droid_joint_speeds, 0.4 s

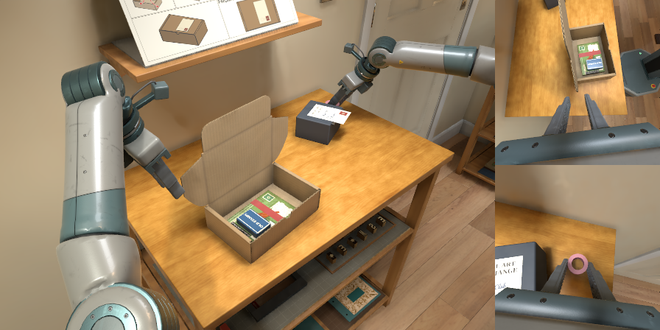R joints 105 62 -107 76 -93 57 -158, 773 -565 33, 53 -4 -85, -8 -100 -1, 47. L joints 97 26 -66 64 100 -105 -51, 722 157 180, -2 -34 -94, -100 8 0, 36. Torso joints 531. Base. Camera 224 455 668, 54 -57 -62, -74 -67 -3

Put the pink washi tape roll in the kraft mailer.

[0.33, 0.02, 0.01, 0.40, 0.02, 0.33, 0.40, 0.71, 0.00, 0.00, 0.00, -0.01, 0.00, 0.00, 0.00, 0.72, -0.001, 0.000, 0.000, 0.000]
